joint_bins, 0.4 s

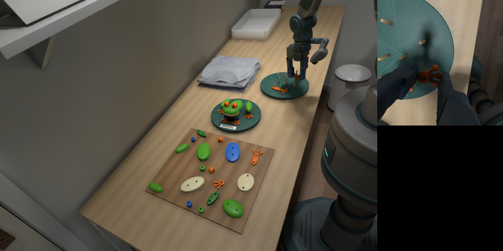R joints 56 38 119 -7 27 -117, 272 -374 89, -9 4 -100, -92 38 10, 35. Torso joints 268. Base. Camera 302 673 748, 38 -65 -66, -92 -35 -18

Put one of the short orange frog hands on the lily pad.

128 133 127 127 124 129 87 128 128 128 128
